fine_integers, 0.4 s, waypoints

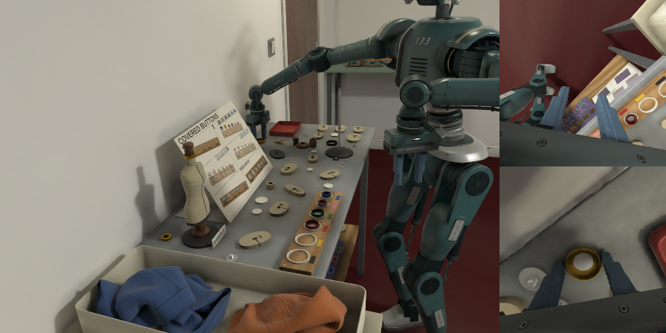R 539 -500 18, 0 1 -100, -80 -60 0, 51. L 340 418 213, -1 0 -100, 100 -6 -1, 38. Base. Camera 819 1237 661, -12 -91 -40, -98 16 -8
53924,-50011,1833,-28103,13954,114,5123,33984,41834,21264,-22826,-21476,72,3768,0,0,0

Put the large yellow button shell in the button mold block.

53927,-50010,2135,-28108,13958,117,3686,33986,41833,21265,-22907,-21536,156,3768,2,12,-1
